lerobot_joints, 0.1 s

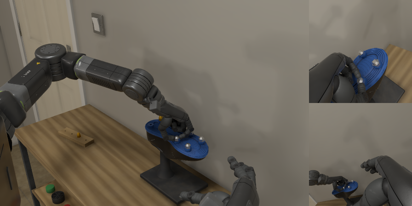R joints 38 38 -15 108 -76 53 -146, 462 -99 356, -21 95 -22, 93 27 25, 96, tips 15 -12 123, 21 106 124, 4 106 125, -13 107 122, -28 104 102. L joints 114 62 -114 109 68 -60 56, 514 296 204, -1 0 -100, -100 -3 1, 4, tips 18 -33 106, 18 -60 107, 7 -44 65, -10 -40 58, -21 -40 53. Torso joints 300. Base. Camera 246 -622 785, 20 88 -43, 97 -24 -6
{"right_j1.pos": 38.1, "right_j2.pos": 38.0, "right_j3.pos": -14.7, "right_j4.pos": 108.5, "right_j5.pos": -76.5, "right_j6.pos": 52.9, "right_j7.pos": -146.0, "right_grip.pos": 100, "right_thumb_x.pos": 15.0, "right_thumb_y.pos": -12.0, "right_thumb_z.pos": 123.1, "right_index_x.pos": 21.1, "right_index_y.pos": 105.7, "right_index_z.pos": 124.2, "right_middle_x.pos": 4.0, "right_middle_y.pos": 106.3, "right_middle_z.pos": 125.3, "right_ring_x.pos": -12.5, "right_ring_y.pos": 106.7, "right_ring_z.pos": 121.6, "right_little_x.pos": -28.1, "right_little_y.pos": 104.4, "right_little_z.pos": 102.2, "left_j1.pos": 113.8, "left_j2.pos": 61.7, "left_j3.pos": -113.6, "left_j4.pos": 108.8, "left_j5.pos": 68.3, "left_j6.pos": -59.6, "left_j7.pos": 56.1, "left_grip.pos": 4, "left_thumb_x.pos": 17.8, "left_thumb_y.pos": -33.4, "left_thumb_z.pos": 105.8, "left_index_x.pos": 18.2, "left_index_y.pos": -60.2, "left_index_z.pos": 106.7, "left_middle_x.pos": 6.6, "left_middle_y.pos": -43.7, "left_middle_z.pos": 65.0, "left_ring_x.pos": -9.5, "left_ring_y.pos": -40.1, "left_ring_z.pos": 58.5, "left_little_x.pos": -21.1, "left_little_y.pos": -39.8, "left_little_z.pos": 52.9, "t1.pos": 300.1, "forward.pos": 0.0, "left.pos": 0.0, "turn_left.pos": 0.0}

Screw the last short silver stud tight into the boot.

{"right_j1.pos": 38.1, "right_j2.pos": 38.0, "right_j3.pos": -14.7, "right_j4.pos": 108.4, "right_j5.pos": -76.5, "right_j6.pos": 52.9, "right_j7.pos": -146.1, "right_grip.pos": 100, "right_thumb_x.pos": 14.9, "right_thumb_y.pos": -12.0, "right_thumb_z.pos": 123.1, "right_index_x.pos": 21.1, "right_index_y.pos": 105.6, "right_index_z.pos": 124.3, "right_middle_x.pos": 3.9, "right_middle_y.pos": 106.3, "right_middle_z.pos": 125.3, "right_ring_x.pos": -12.6, "right_ring_y.pos": 106.7, "right_ring_z.pos": 121.6, "right_little_x.pos": -28.1, "right_little_y.pos": 104.3, "right_little_z.pos": 102.2, "left_j1.pos": 112.4, "left_j2.pos": 64.5, "left_j3.pos": -112.6, "left_j4.pos": 103.5, "left_j5.pos": 84.7, "left_j6.pos": -49.0, "left_j7.pos": 21.4, "left_grip.pos": 0, "left_thumb_x.pos": 18.7, "left_thumb_y.pos": -40.2, "left_thumb_z.pos": 102.9, "left_index_x.pos": 19.2, "left_index_y.pos": -55.1, "left_index_z.pos": 104.8, "left_middle_x.pos": 6.6, "left_middle_y.pos": -44.7, "left_middle_z.pos": 63.0, "left_ring_x.pos": -9.6, "left_ring_y.pos": -40.9, "left_ring_z.pos": 56.9, "left_little_x.pos": -20.9, "left_little_y.pos": -40.3, "left_little_z.pos": 52.3, "t1.pos": 300.3, "forward.pos": 0.1, "left.pos": 0.0, "turn_left.pos": 0.0}
